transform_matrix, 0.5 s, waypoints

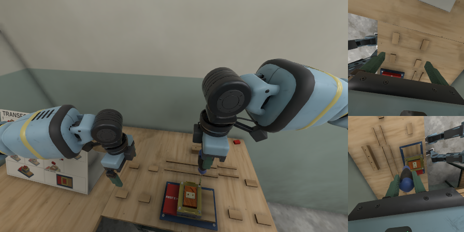R 385 -92 252, 0 -1 -100, -99 14 0, 32. L 426 175 132, 0 0 -100, 99 -15 0, 106. Head 0 38. Camera 182 0 564, 79 0 -62, 0 -100 0
right matrix: -0.145 -0.989 0.000 0.385 -0.989 0.145 -0.011 -0.092 0.010 -0.002 -1.000 0.252; gripper: 0.032
left matrix: 0.154 0.988 0.004 0.426 0.988 -0.154 0.005 0.175 0.005 0.004 -1.000 0.132; gripper: 0.106
head: 0.000 0.665

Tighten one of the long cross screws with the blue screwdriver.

right matrix: 0.849 -0.529 -0.001 0.384 -0.529 -0.849 -0.008 -0.092 0.003 0.007 -1.000 0.252; gripper: 0.023
left matrix: 0.154 0.988 0.004 0.426 0.988 -0.154 0.005 0.175 0.006 0.003 -1.000 0.131
